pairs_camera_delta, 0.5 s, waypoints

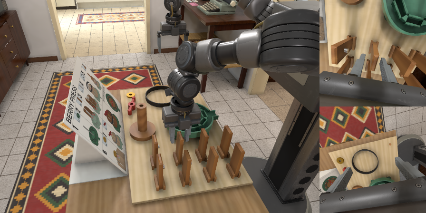R 58 -270 1099, 0 80 60, 98 -11 15, 110. L 65 104 777, -1 80 60, 98 -11 15, 38. Base. Camera 672, 1 -80 -60

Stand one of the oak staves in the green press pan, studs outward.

R: position x=+0 y=+0 z=+0 | L: position x=+1 y=+2 z=+3 rotation rx=+0.0 ry=-0.4 rz=-0.2 grip=-38 | base forward=+0 left=+0 turn_left=+0.0
